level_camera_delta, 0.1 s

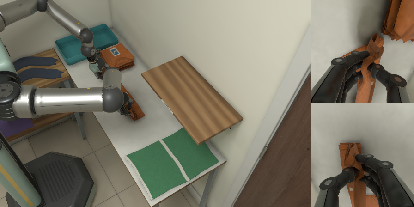R -146 1290 986, 22 97 13, -82 25 -51, 1, tips 0 -14 145, 23 -4 144, 0 5 149, -23 -5 145. L -292 1288 1235, 21 97 14, 81 -25 53, 2, tips 0 17 145, 23 5 144, 0 -3 148, -23 3 145. Base. Camera 2130, 1 78 62, 100 -1 0

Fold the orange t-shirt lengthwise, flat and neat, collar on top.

R493510495501500498499t500513494i500497499m500489494r500498498 L493510496501500498498t500488495i500502499m500510495r500504498 B500500500
